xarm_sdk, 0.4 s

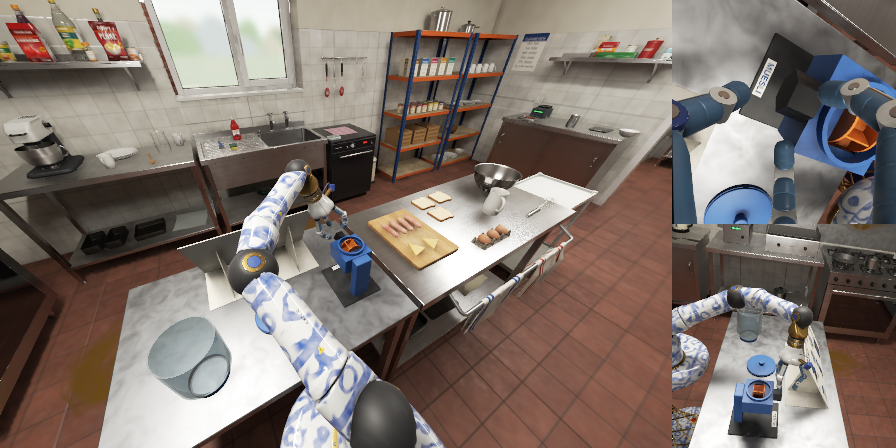R 574 -198 206, -11 -40 -91, -99 3 10, 57, tips 0 -36 147, 32 18 146, -32 19 147. Base. Camera 16 108 714, 69 -39 -61, -49 -87 0
arm.set_servo_cartesian([574.2, -198.2, 206.0, 173.4, -23.6, -89.1])
arm.set_gripper_position(344)
arm.move_thumb(0.0, -36.5, 146.6)
arm.move_index(32.0, 18.5, 146.3)
arm.move_middle(-31.7, 18.6, 146.5)
base.move(0.0, 0.0, 0.0)

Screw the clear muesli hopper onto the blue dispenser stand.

arm.set_servo_cartesian([558.8, -153.6, 217.1, 165.7, -17.6, -60.3])
arm.set_gripper_position(622)
arm.move_thumb(0.0, -61.7, 146.7)
arm.move_index(53.6, 31.1, 146.5)
arm.move_middle(-53.9, 30.9, 146.7)
